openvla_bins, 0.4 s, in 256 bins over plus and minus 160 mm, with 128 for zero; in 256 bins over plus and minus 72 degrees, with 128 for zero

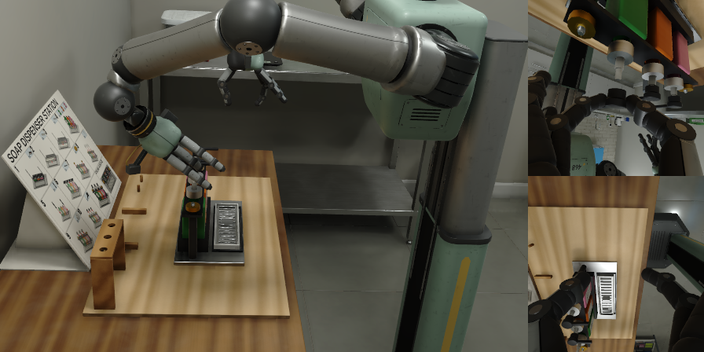R -53 -196 1565, -6 90 43, 99 -1 16, 59, tips 0 -39 145, 23 102 129, 0 37 147, -23 103 129. L -154 -26 1294, 54 49 68, -61 -32 72, 19, tips 0 19 144, 23 -78 145, 0 -17 145, -23 -79 145. Base. Camera 764, 6 -90 -43

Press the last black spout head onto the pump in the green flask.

128 128 128 128 128 128 120 128 128 128 128 128 128 128 128 128 128 128 128 128 129 128 128 128 128 7 128 128 128 128 128 128 128 128 128 128 128 128 128 128 128
